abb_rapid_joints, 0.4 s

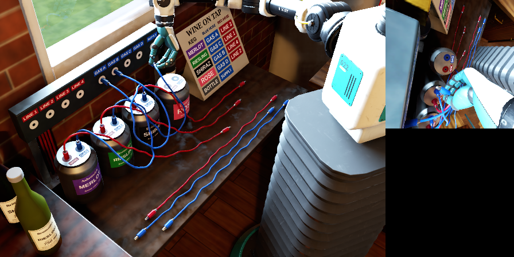R joints 7 74 68 -89 91 -24, 404 -536 304, 69 26 -68, -72 14 -68, 8, tips 16 35 124, 22 60 126, 4 58 125, -13 54 122, -27 54 110. Torso joints 452. Base. Camera 710 596 1187, -26 -65 -72, -93 36 1
MoveAbsJ [7.4,74.3,68.1,-89.5,90.7,-24.4], vmax, fine, tool0;
g_MoveTo 8.4;
Set_thumb [15.9,35.2,124.3];
Set_index [22.2,59.7,125.9];
Set_middle [4.0,57.7,125.0];
Set_ring [-12.7,53.6,121.8];
Set_little [-27.5,54.3,109.6];
Set_torso [451.6];
Set_base [0.0,0.0,0.0];

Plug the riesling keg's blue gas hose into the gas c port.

MoveAbsJ [13.6,68.8,68.4,-101.8,88.9,-38.7], vmax, fine, tool0;
g_MoveTo 0.1;
Set_thumb [18.6,62.3,112.7];
Set_index [20.1,42.7,119.4];
Set_middle [4.0,50.9,121.6];
Set_ring [-12.4,52.7,121.6];
Set_little [-27.4,54.3,109.6];
